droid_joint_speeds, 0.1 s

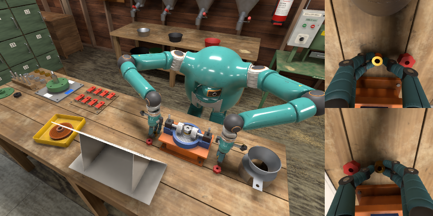R joints 116 68 -86 107 98 -80 -116, 501 -174 22, -1 -1 -100, -100 0 1, 16, tips 0 -17 145, 12 17 147, -12 15 146. L joints 122 68 -95 108 -80 75 64, 501 174 21, 0 0 -100, 100 0 0, 15, tips 0 15 145, 12 -17 146, -12 -16 146. Torso joints 372. Base. Camera 1025 134 726, -68 -34 -66, -44 90 -1

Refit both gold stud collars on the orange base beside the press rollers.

[0.17, 0.02, -0.12, -0.02, 0.15, 0.00, -0.04, 0.99, 0.000, 0.000, 0.000, 0.000, -0.019, -0.001, 0.000, -0.014, -0.003, 0.04, 0.01, 0.03, -0.01, 0.08, 0.07, -0.03, 1.00, 0.000, 0.000, 0.000, 0.000, 0.009, 0.000, 0.000, 0.000, 0.000, 0.024, 0.000, 0.000, 0.00]
